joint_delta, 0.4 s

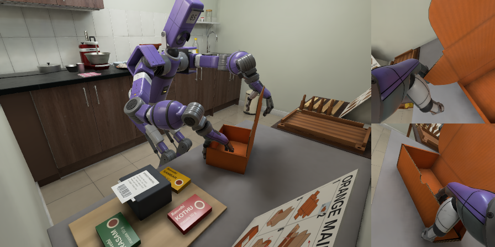R joints 77 48 -28 76 77 -73 -38, 599 -321 778, -1 -2 -100, 71 70 -2, 74, tips 15 3 124, 21 90 125, 4 93 125, -12 91 122. L joints 125 -2 -81 52 59 -85 64, 665 -63 911, -13 -2 -99, -97 -19 13, 62, tips 15 -8 124, 21 -86 125, 4 -86 125, -12 -86 122. Torso joints 306. Base. Camera 889 -926 1238, -54 73 -43, 81 59 0

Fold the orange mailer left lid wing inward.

R508489483479487488499504t500500500i500500500m500506502r500500500 L496516504565499471538501t500500500i500500500m500500500r500500500 B500500500
